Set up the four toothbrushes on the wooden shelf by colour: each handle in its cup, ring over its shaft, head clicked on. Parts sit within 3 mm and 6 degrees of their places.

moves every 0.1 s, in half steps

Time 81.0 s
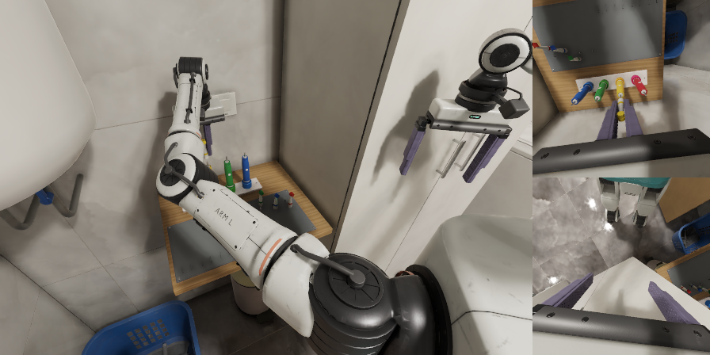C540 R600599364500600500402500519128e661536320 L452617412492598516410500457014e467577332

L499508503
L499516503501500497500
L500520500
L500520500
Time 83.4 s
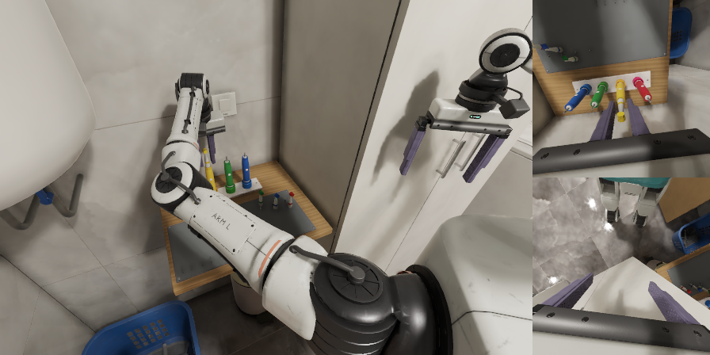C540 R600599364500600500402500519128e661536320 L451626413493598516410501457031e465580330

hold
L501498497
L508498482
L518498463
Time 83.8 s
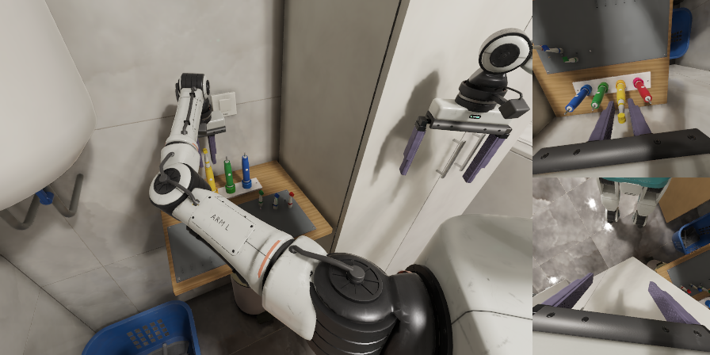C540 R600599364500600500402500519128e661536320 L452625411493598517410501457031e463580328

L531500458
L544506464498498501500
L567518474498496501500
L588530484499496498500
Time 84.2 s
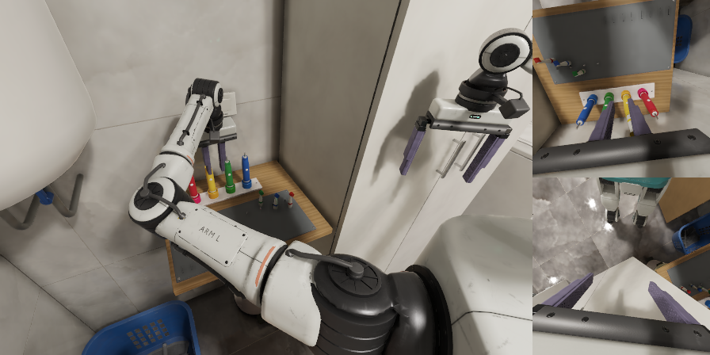C540 R600599364500600500402500519128e661536320 L463627403492598516410500456031e458582321

L597538491499496498500
L599542497497494499500
L596544500497494499500
L589544503499496498500e520514525
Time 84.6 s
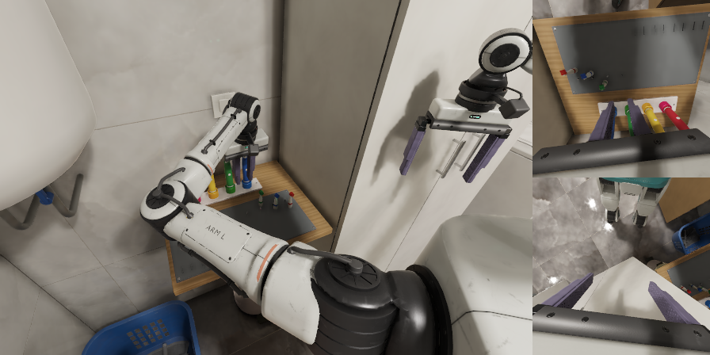C540 R600599364500600500402500519128e661536320 L484636402491598515412500452031e461586325

L567540502
L543530501500498500500
L521518499
hold
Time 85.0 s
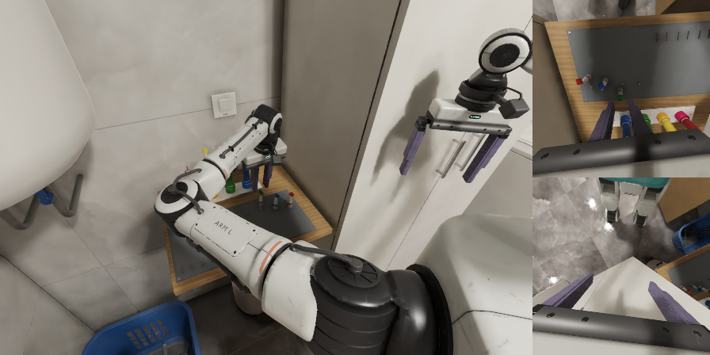C540 R600599364500600500402500519128e661536320 L495643402491598515413499450031e464589328

hold
hold
hold
L499518503
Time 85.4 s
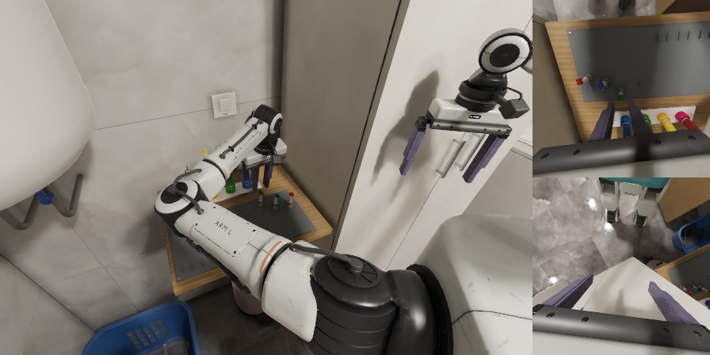C540 R600599364500600500402500519128e661536320 L495643402491598515413500451031e464589328

L499540503
L500558500
L500566500
L500558500
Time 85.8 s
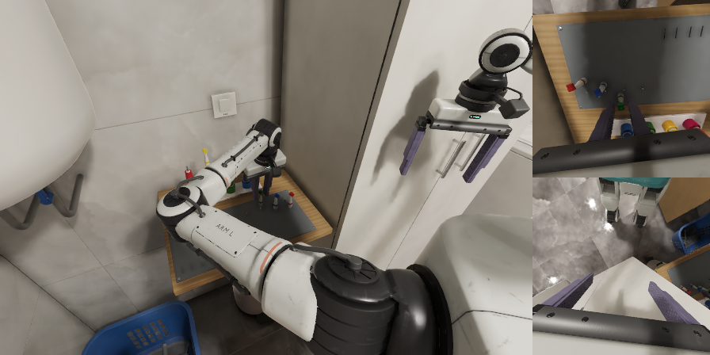C540 R600599364500600500402500519128e661536320 L495655403491599515413499451031e465592327

L500542500
L500522500
L500506500
hold
hold
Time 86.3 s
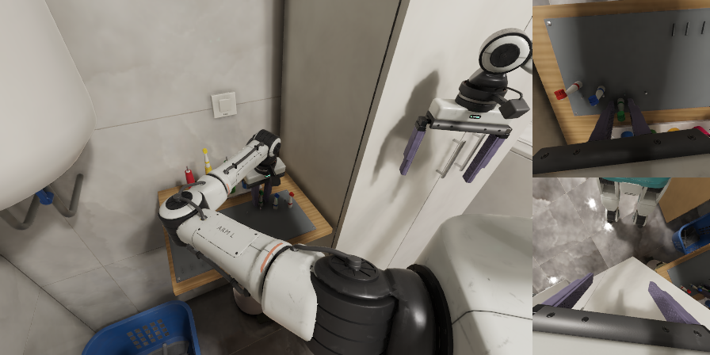C540 R600599364500600500402500519128e661536320 L495660403491598515413500451031e465594327

L500500500500500500469
hold
hold
hold
hold
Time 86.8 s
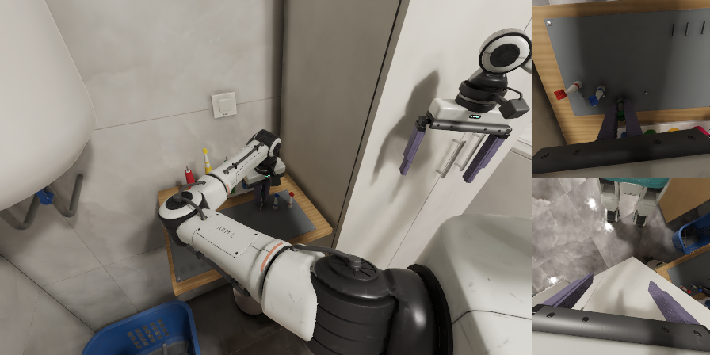C540 R600599364500600500402500519128e661536320 L495660403491598515413500451014e465594327

hold
L500488500
L496468501
L485444506500502500500
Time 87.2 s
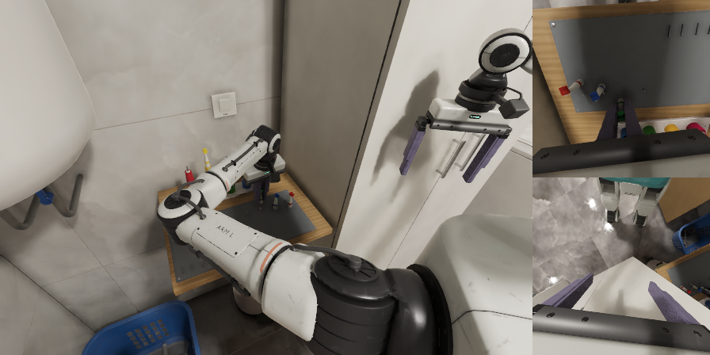C540 R600599364500600500402500519128e661536320 L494656403491598515413500451014e464593327

L469422514500504500500
L454414520500504500500
L447414524500504500500
L444414528500504500500
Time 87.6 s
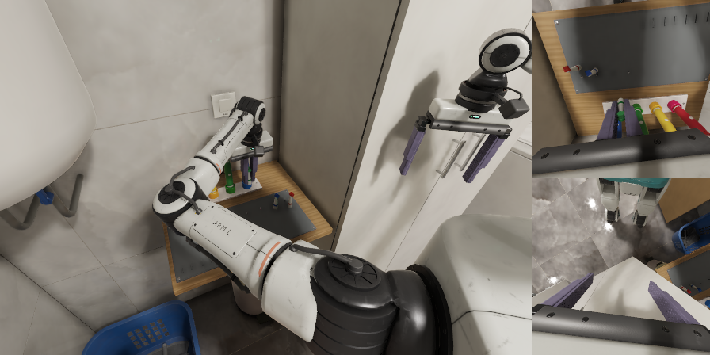C540 R600599364500600500402500519128e661536320 L484637408492599515411500454014e464588328

L443416530500504500500
L440422533
L440428538501502502500
L447444540501504502500
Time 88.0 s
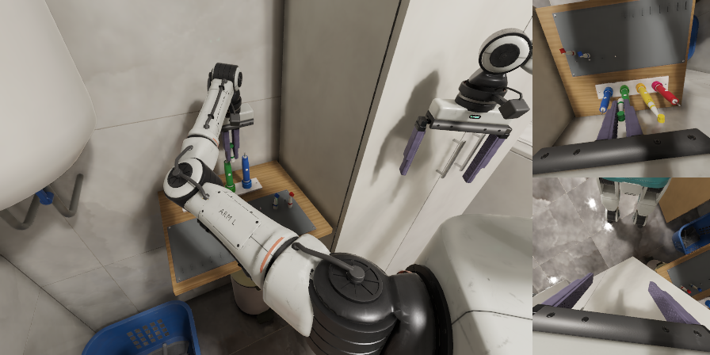C540 R600599364500600500402500519128e661536320 L471620415494599515410501456014e469581334

L460468536
L474488527
L488498513
hold
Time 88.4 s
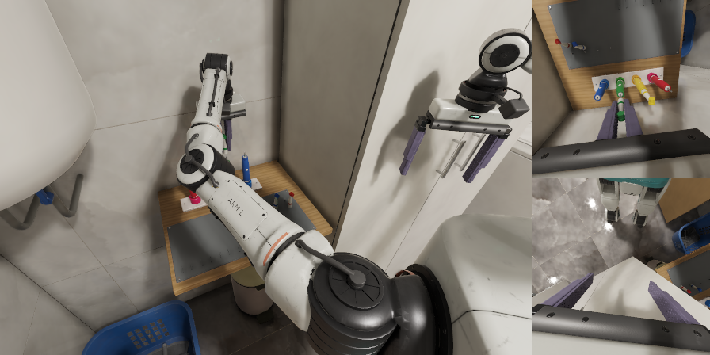C540 R600599364500600500402500519128e661536320 L466617420493599516410500457014e474577339

hold
L500510500
L502518499
L500522500e490504491
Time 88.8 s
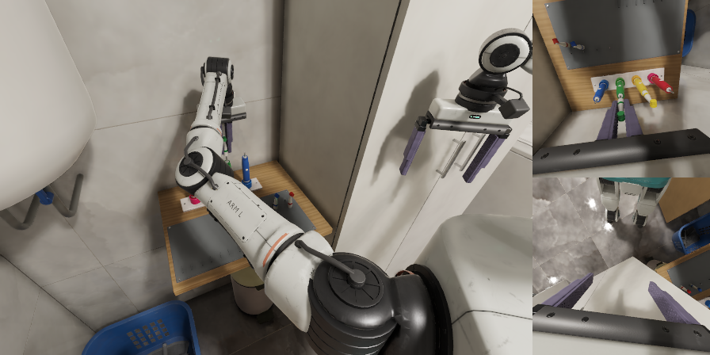C540 R600599364500600500402500519128e661536320 L466619420493598516410500457014e473578338

L500520500
L500520500
L501524502
L500526500
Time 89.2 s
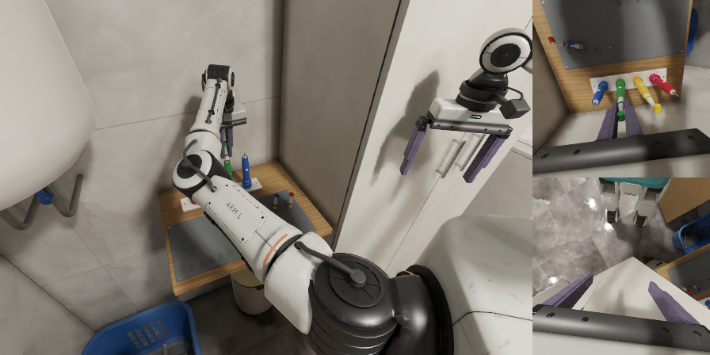C540 R600599364500600500402500519128e661536320 L466624420493598516410500457014e472579337

L498530501
L496526501500500500500
L496530500
L496530500
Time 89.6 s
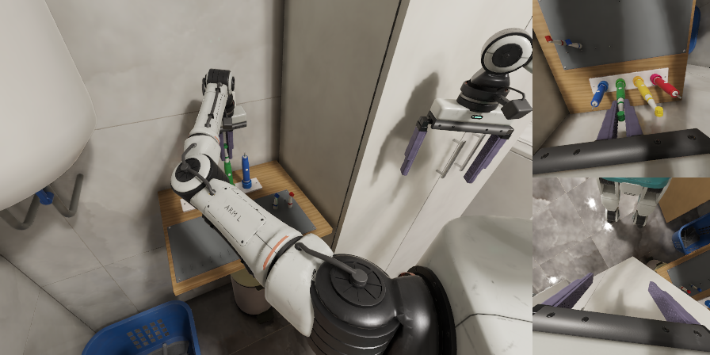C540 R600599364500600500402500519128e661536320 L466626420493598517410501457014e471580336

hold
L497518499
L498512501
L500506500
L500504500
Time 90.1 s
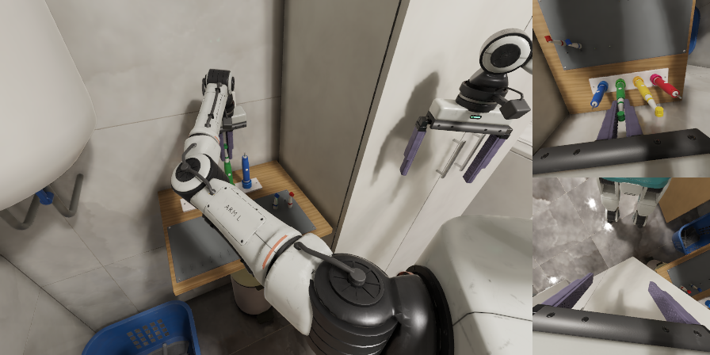C540 R600599364500600500402500519128e661536320 L466626420493598517410501457014e471580337

hold
hold
L500502500500500500517
hold
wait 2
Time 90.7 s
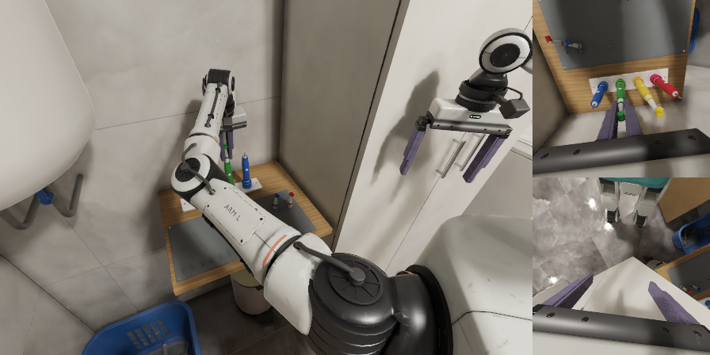C540 R600599364500600500402500519128e661536320 L466626420493598516410501457020e471580337

hold
L500500500
L505498490
L513496472
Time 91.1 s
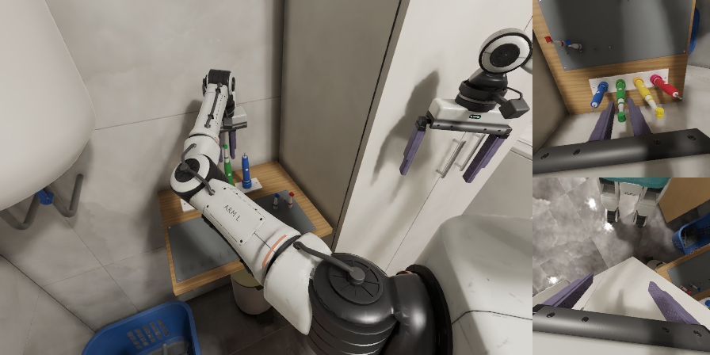C540 R600599364500600500402500519128e661536320 L467626419493598516410501457031e470581336

L524500457
L536504454500496500500
L555512458497490499500
L575526461497488499500
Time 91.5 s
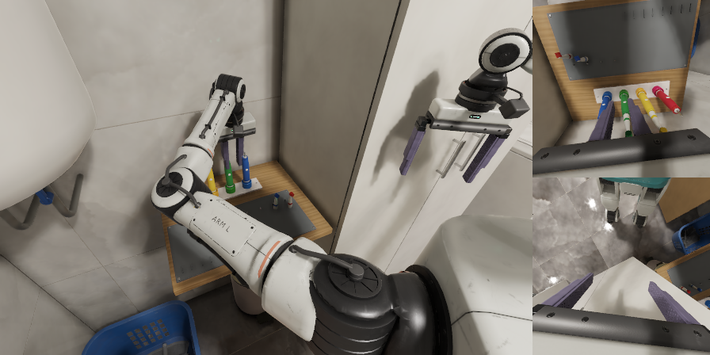C540 R600599364500600500402500519128e661536320 L475627409492598516411500454031e464583329

L589536464499486498500
L593538469499484498500
L593542473497484499500e513516512
L591544474497486499500
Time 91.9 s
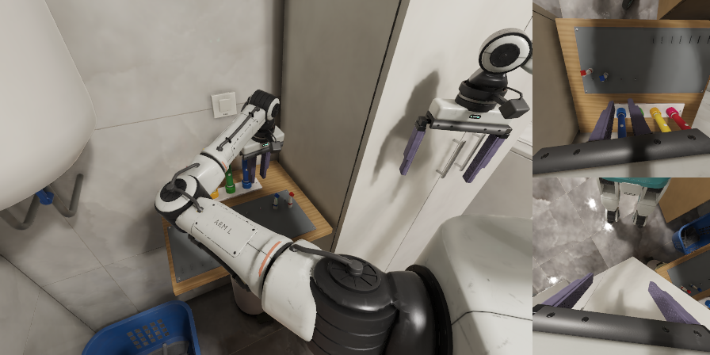C540 R600599364500600500402500519128e661536320 L495635402490598515417500444031e465587329

L576540480500488500500
L551536487500490500500
L529526493499494498500
hold
